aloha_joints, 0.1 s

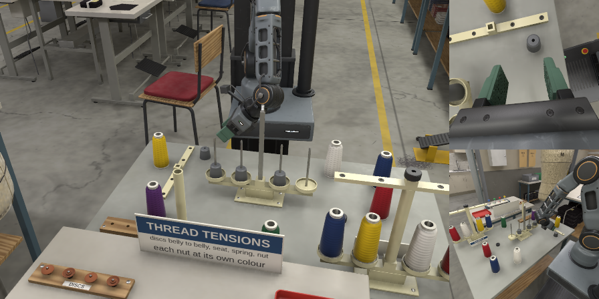R joints -7 15 138 -54 57 -32, 342 -92 903, -10 -69 -72, -99 14 0, 54. Torso joints 462. Camera 1496 58 1566, -84 -11 -53, -12 99 -2
[-0.126, 0.260, 2.401, -0.939, 0.989, -0.558, 0.58, 0.462]

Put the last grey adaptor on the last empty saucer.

[0.064, 0.342, 2.374, -0.940, 0.984, -0.484, 0.58, 0.462]
